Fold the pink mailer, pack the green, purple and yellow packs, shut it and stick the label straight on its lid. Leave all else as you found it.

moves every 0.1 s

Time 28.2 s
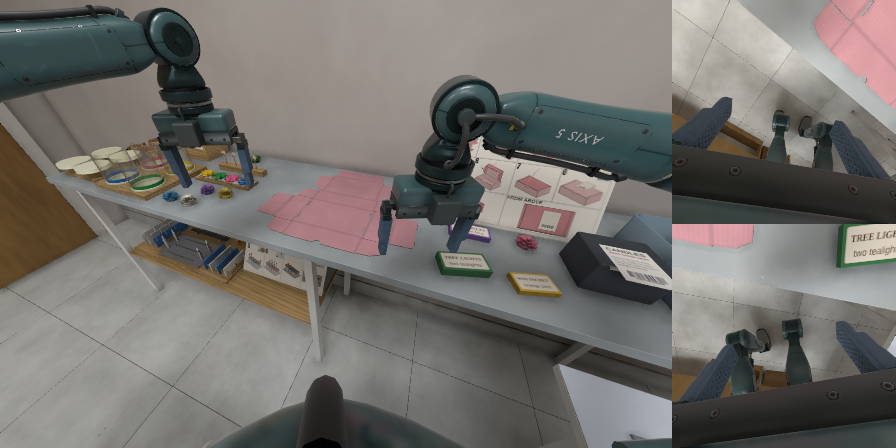C538 R536567319500600500600500504110e605524295 L443553349500600500600500504110e401507288

hold
R500498500 L500498500
R500493500e500493500 L500493500e500493500
R500485500e500485500 L500485500e500485500
R500478500e500479500 L500478500e500479500
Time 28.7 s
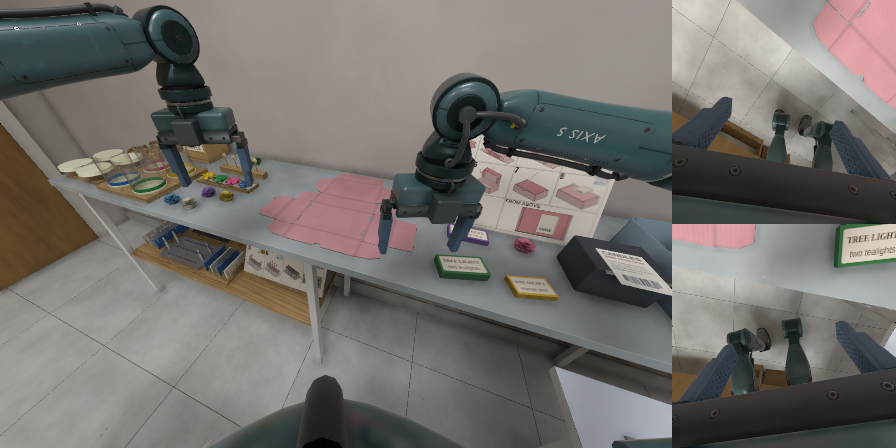C538 R536566319500600500600500504110e605523295 L443552349500600500600500504110e401507287

R500474500e499477500 L500474500e501477500
R500474500e499477500 L500474500e501477500
R500477500e500478500 L500477500e501478500
R500481500e500480500 L500481500e500480500
R500481500e500480500 L500481500e500480500
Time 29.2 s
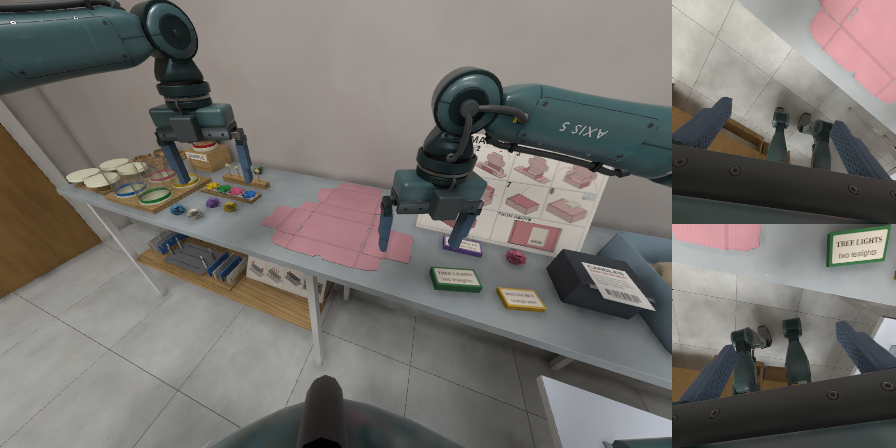C538 R536565319500600500600500504110e605524295 L443551349500600500600500504110e401508287

R500481500e500480500 L500481500e500480500
R500481500e500480500 L500481500e500480500
R500480500e500480500 L500480500e500480500
R500480500e500480500 L500480500e500480500
R500480500e500480500 L500480500e500480500
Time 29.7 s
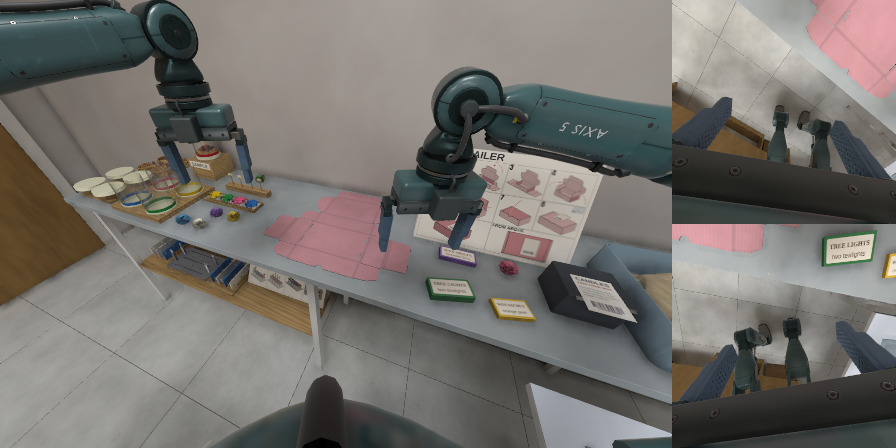C538 R536565319500600500600500504110e605524295 L443551349500600500600500504110e401508287

R500483500e500481500 L500483500e499481500
R500489500e501485500 L500489500e498485501
hold
hold
L500500500
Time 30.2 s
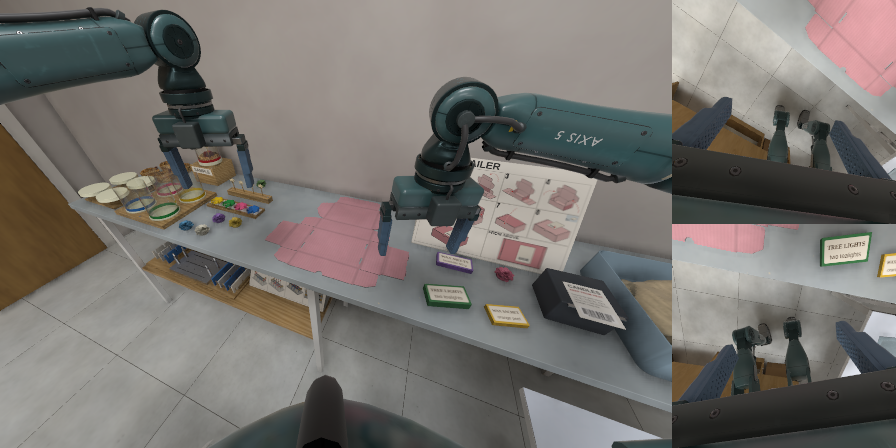C538 R536567319500600500600500504110e605524295 L443553349500600500600500504110e401508288

hold
hold
hold
R498500499499501501500
R495500497498502503500
R491501494497504506500
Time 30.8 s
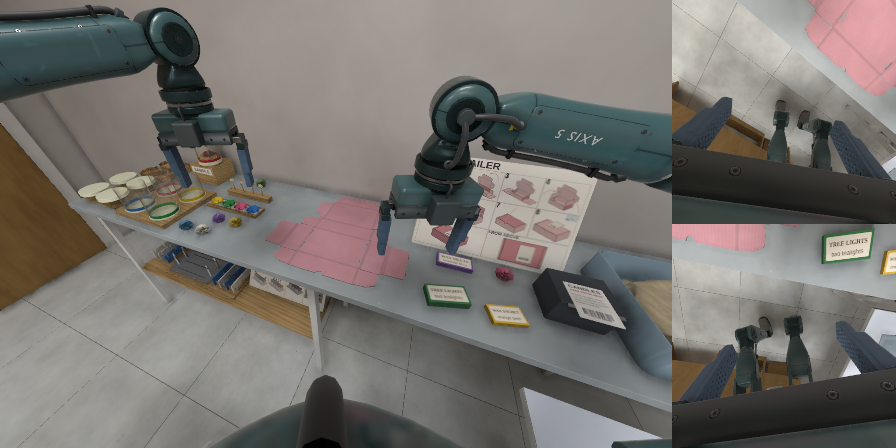C538 R535567319498600499600502503110e605524295 L443553349500600500600500504110e401508288

R486501491495507509500
R481500488493509512500
R477499486490512514500
R473496483487514516500
R470492481484517518500
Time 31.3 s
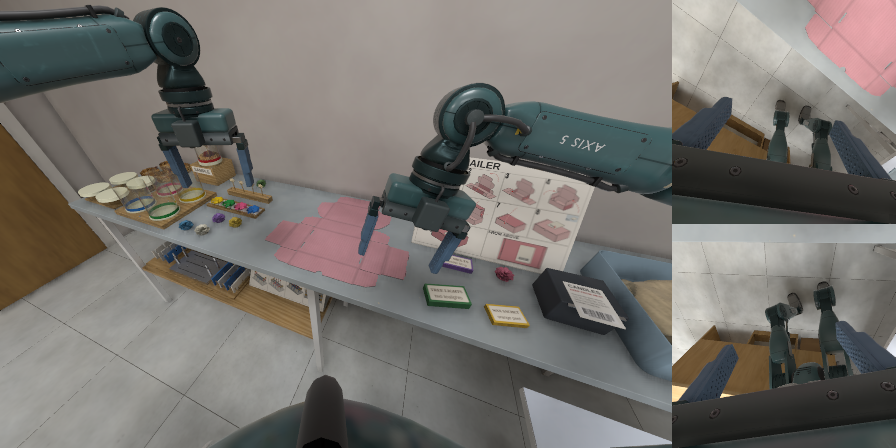C538 R525567312475596486596522483110e607528295 L443553349500600500600500504110e401508288

R467487480481520520500e508509495
R466481480477522521500
R465473482473524521500
R466466485468526522500
R468459490462528522500
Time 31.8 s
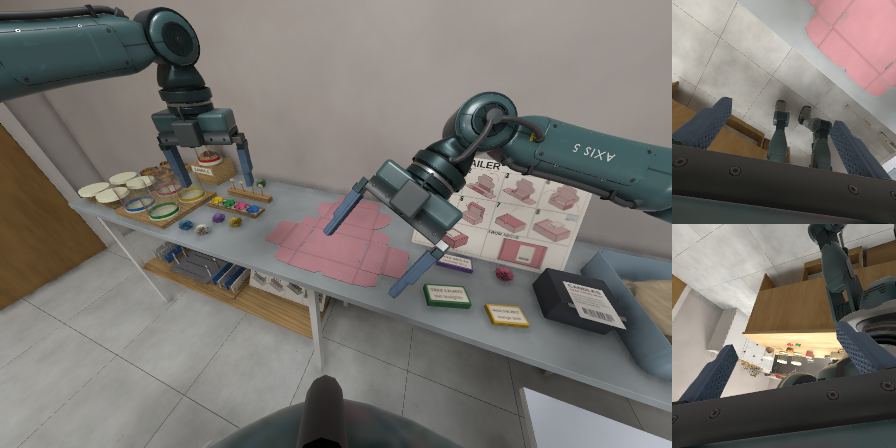C538 R507555303434568469567535434110e611534293 L443553349500600500600500504110e401508288

R473453497457528522500
R478447505452528521500
R486444515448528521500
R495445526443527521500e511519488
R503450536439525521500e510521488
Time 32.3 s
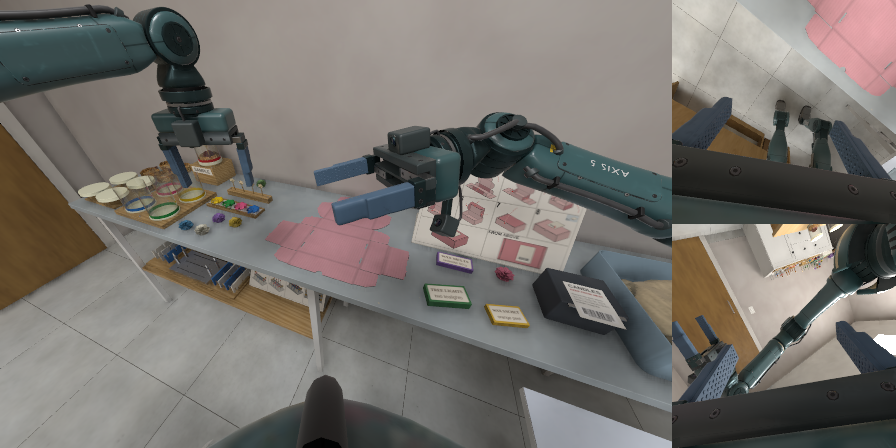C538 R497528307403509478519473406110e615542288 L443553349500600500600500504110e401508288

R509460542435521521500
R511473545431517521500
R510491544430514521500
R509508544433513519500
R509519543439514516500
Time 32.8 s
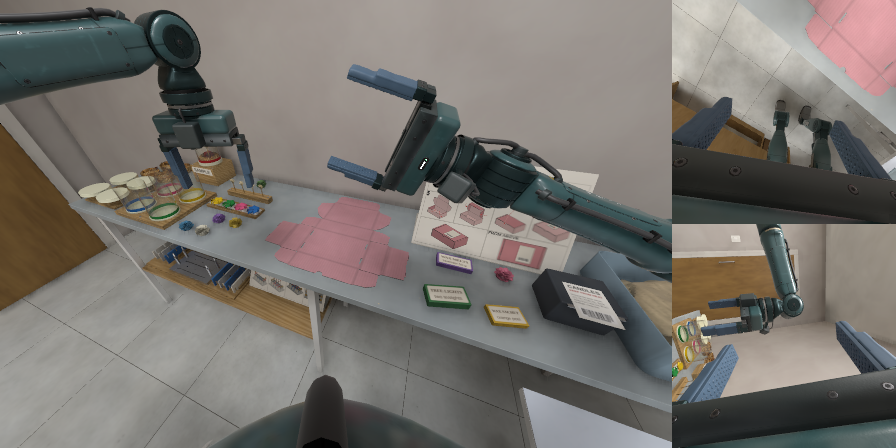C538 R502518330407473525524404486110e618552284 L443553349500600500600500504110e401508288

R511527542444515513500
R513534538448517512500
R515542533450518511500e496509502
R517549525450518511500e498507501
R519554517452519510500e498508500
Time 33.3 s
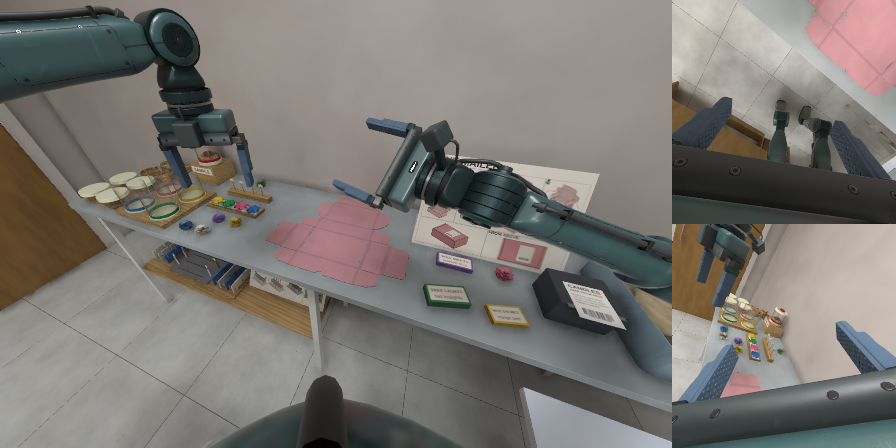C538 R509537348425500566551437558110e617556284 L443553349500600500600500504110e401508288

R520557508454520509500e497508500
R521559499455521507500e496508501
R522559491458521505500
R523557483461521502500
R524553477463522500500
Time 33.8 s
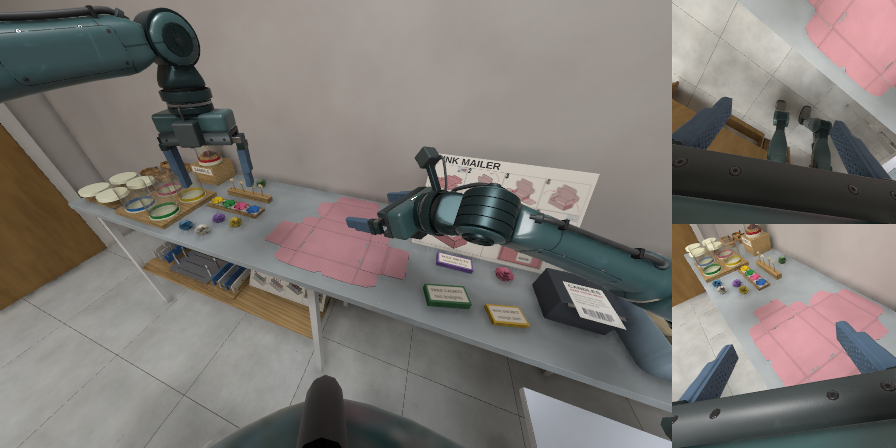C538 R520567347449548571580495560110e616561283 L443553349500600500600500504110e401508288

R524549472465521499500e496507501
R524544468468520497500e497509500
R525538466472520495500e497508500
R525531465475519493500e497506501
R524526466477517493500e498506500
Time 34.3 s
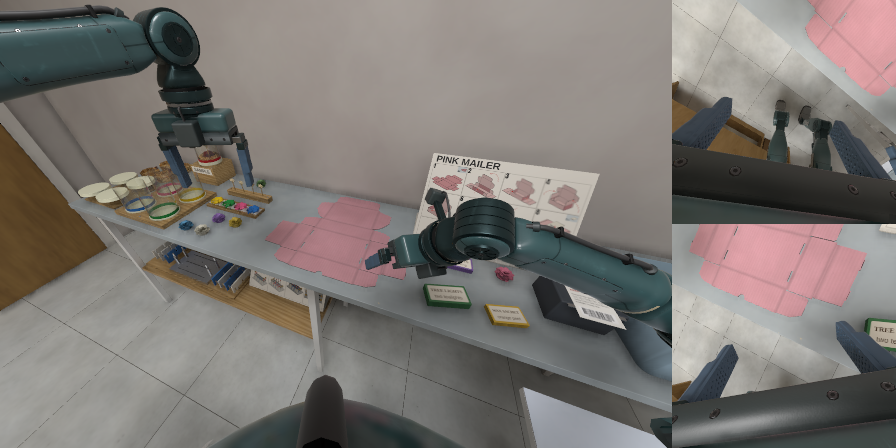C538 R533589330475584548596515523110e614564283 L443553349500600500600500504110e401508288

R523521467480515492500e498505500
R522516470483513492500e498505499
R520512473486512492500e498506499
R518509475488510492500
R515506479490508492500
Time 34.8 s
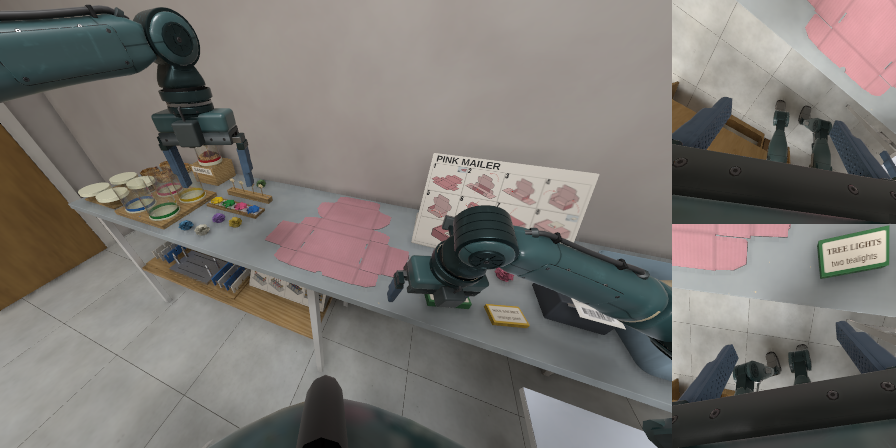C538 R543597314496597524600505497110e614567282 L443553349500600500600500504110e401508288

R513504483492507493500
R511503487493506495500
R508502490495504496500e498504500
R505501494497502497500
R502500497
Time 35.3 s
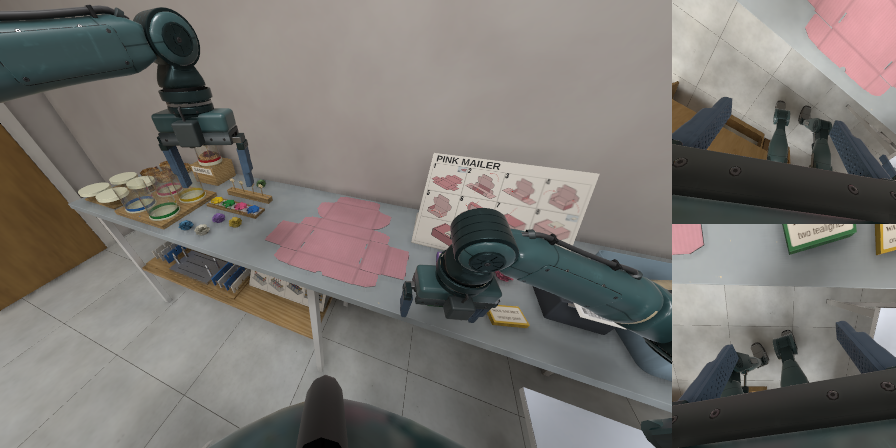C538 R548598308507599513599495488110e613568283 L443553349500600500600500504110e401508288

hold
hold
hold
B502502498
B509506494
B518513488
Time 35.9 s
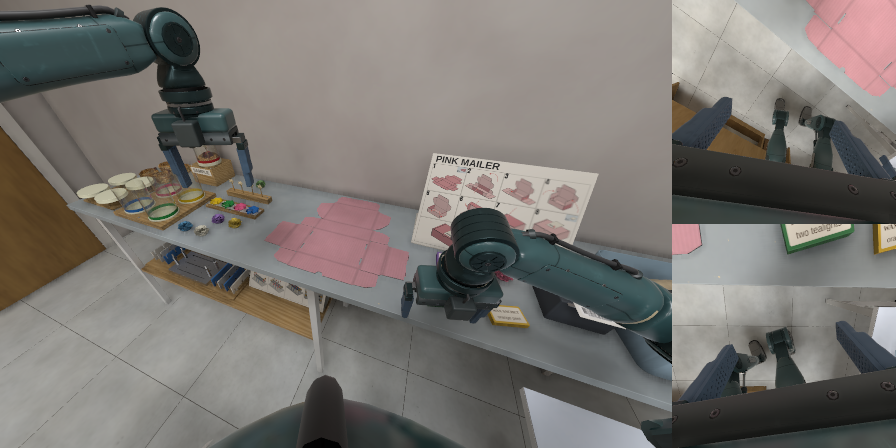C538 R549598308507599513599495488110e613568283 L443552349500600500600500504110e400508288

B528519483
B536525477
B543529473
B547532470
B550534468
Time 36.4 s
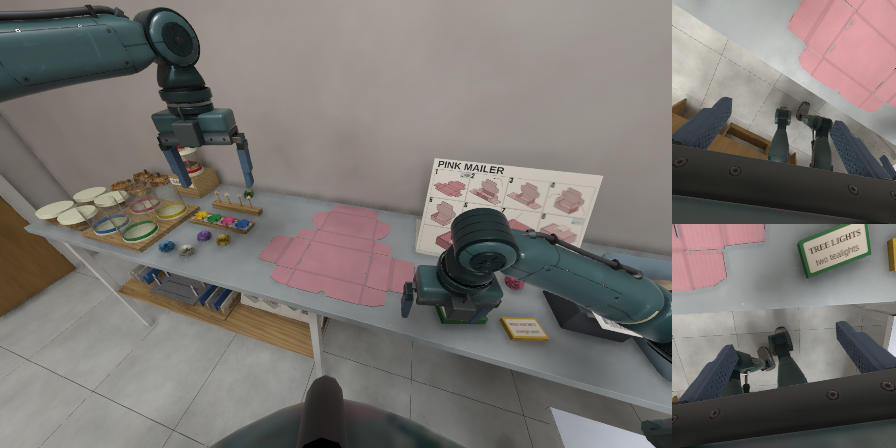C538 R549598308507599513599495488110e613568283 L443552349500600500600500504110e401508288

B551534467
B550534468
B548532469
B544530472
B537525476
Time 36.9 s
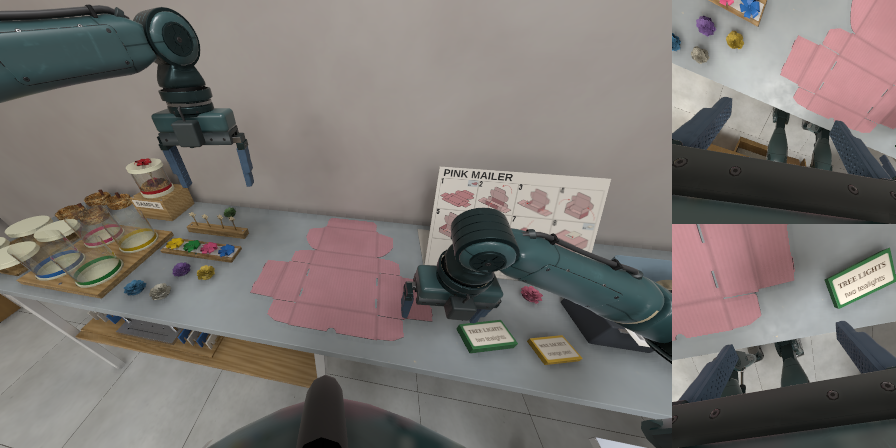C538 R549598308507599513599495488110e613568282 L443553349500600500600500504110e401508287

B530520481
B521514486
B512509492
hold
hold
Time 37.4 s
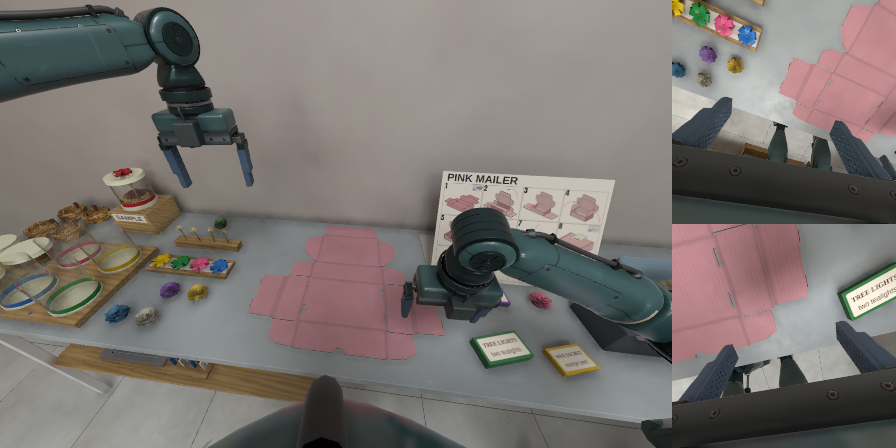C538 R549598308507599513599495488110e613568282 L443553349500600500600500504110e401508287

hold
hold
hold
hold
hold
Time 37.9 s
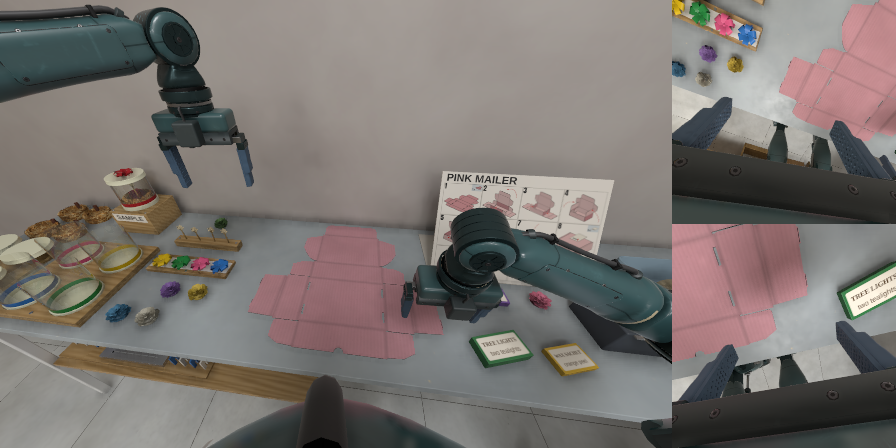C538 R549598308507599513599495488110e613568283 L443553349500600500600500504110e401508288

R499523500500500500460e505499495 L504523491501502500460
R498546501500500500460e505505490 L508545482503503501460
R499557501500501500460 L509556477503504501460
R498553500500501500460 L509555477503504501460
R499534499500500500460 L509556477503504501460
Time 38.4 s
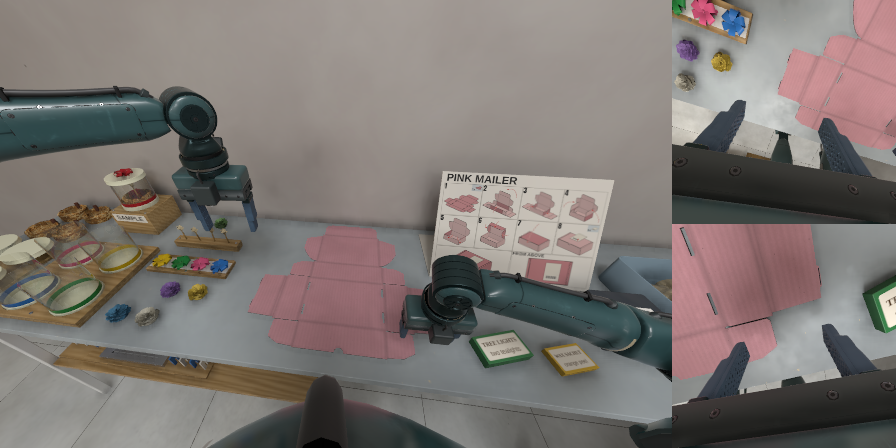C538 R548621308507599513599494487077e614572278 L447576339498600505600502498078e394514286

R499513500500499501460 L509556478503504501460e492516500
R500501500501500501460 L509555478503503501460e495516502
R500499500500500500460 L510555477503503501460e498517504
R500500500500500500460 L510555477503504501460e500519506
R500499500500500500460 L509555478503504501460e502520508
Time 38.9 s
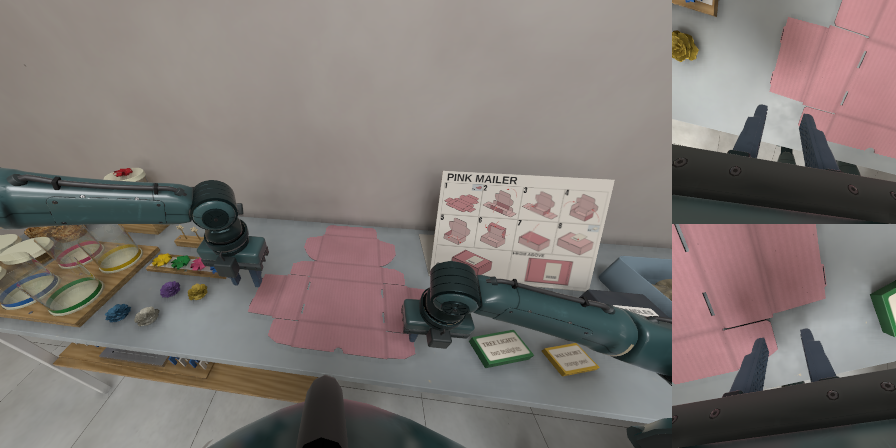C538 R548622308507599513599495487032e615574277 L452605327497599511600504491033e392524287

R500500500500500500463 L509555478503504501463e504523510
R500500500 L509551480503504501500e507523511
L506532487
L502511495501501500500
L500500500
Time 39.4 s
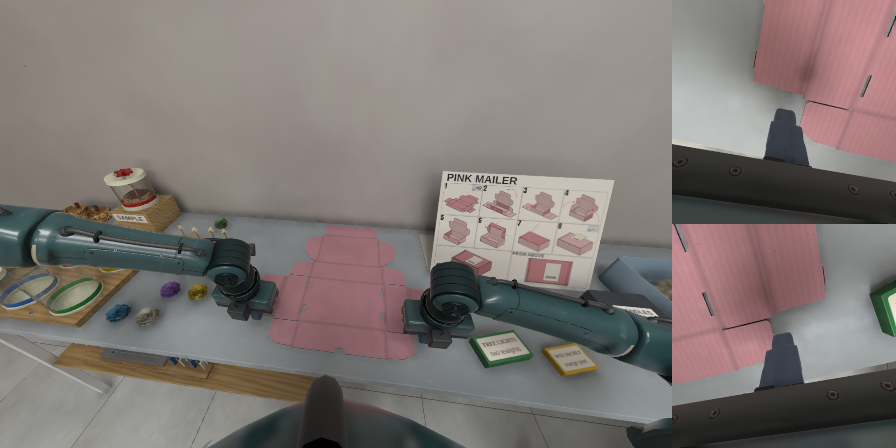C538 R548622308507599513599495487000e615574277 L455622320496599515599505487000e394533291

hold
R500501500 L500501500
R501508500 L502509499
R502516500 L504517498
R502521501 L505522497
R502520501 L505521497
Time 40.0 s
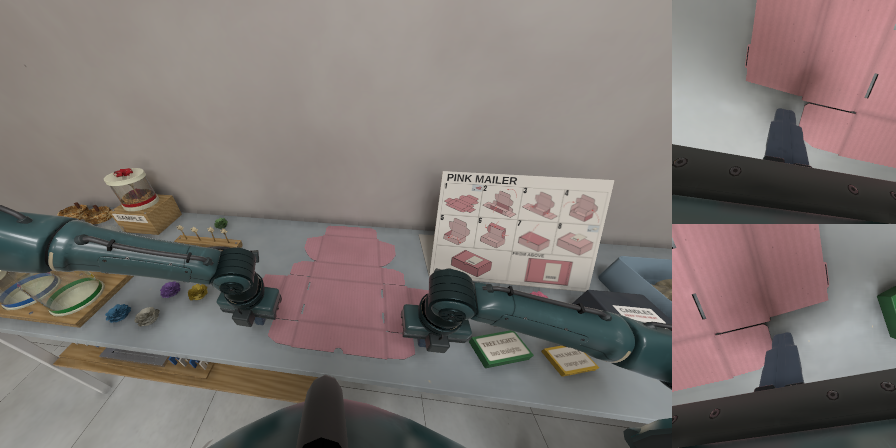C538 R549628308507599513599495487000e615575276 L457628319496599514599505487000e396536293

R501512500 L503513498
R501504500 L501505499
hold
hold
R498503501 L503502500
